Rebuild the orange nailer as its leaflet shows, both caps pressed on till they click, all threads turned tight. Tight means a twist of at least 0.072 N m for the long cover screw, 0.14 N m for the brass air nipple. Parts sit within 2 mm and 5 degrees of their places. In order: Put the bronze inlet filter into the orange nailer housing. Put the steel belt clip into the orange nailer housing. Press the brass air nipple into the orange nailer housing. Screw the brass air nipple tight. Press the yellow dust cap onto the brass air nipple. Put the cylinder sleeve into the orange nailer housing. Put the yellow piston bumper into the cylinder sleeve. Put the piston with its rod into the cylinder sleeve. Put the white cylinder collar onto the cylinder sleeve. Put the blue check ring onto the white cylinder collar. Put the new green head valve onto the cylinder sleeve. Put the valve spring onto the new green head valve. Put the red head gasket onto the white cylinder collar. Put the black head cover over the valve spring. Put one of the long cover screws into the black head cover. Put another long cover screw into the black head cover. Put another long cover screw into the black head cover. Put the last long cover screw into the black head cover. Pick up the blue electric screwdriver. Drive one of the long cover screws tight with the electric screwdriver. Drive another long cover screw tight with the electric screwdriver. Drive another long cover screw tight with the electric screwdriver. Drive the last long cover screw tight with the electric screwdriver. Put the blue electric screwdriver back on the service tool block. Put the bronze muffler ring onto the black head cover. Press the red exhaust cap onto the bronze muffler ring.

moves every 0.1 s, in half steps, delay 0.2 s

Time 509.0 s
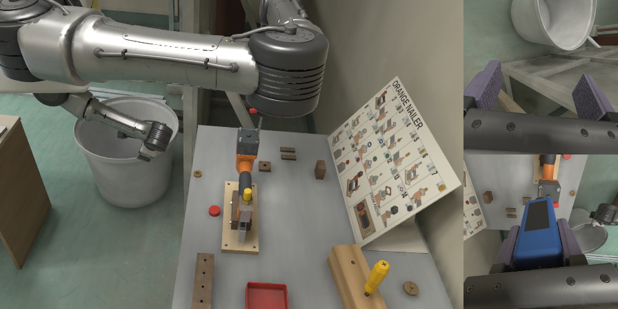C543 R529621444500600500403500477042e522564363 L443728506467572561527446580094e386658488

hold
R498508500
hold
R500510500
hold
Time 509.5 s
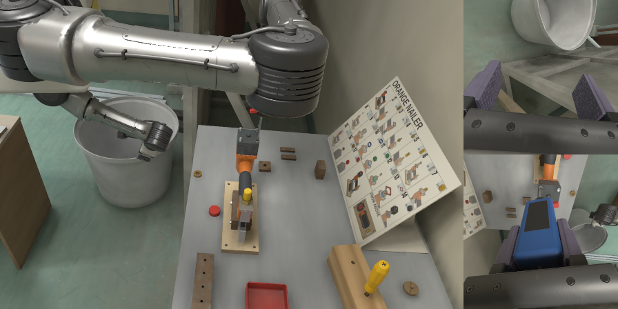C543 R529621444500600500403500477042e522564363 L443728506467572561527446580094e386658488

hold
hold
R500508500
hold
hold
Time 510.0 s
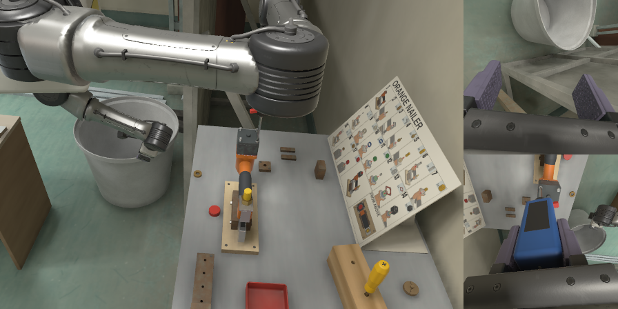C543 R529621444500600500403500475042e522564363 L443728506467572561527446580094e386658488

hold
R500510498
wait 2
R498508500500498500500
R498506500500494498500
R498506500500492498500
R500504498500492500500
hold
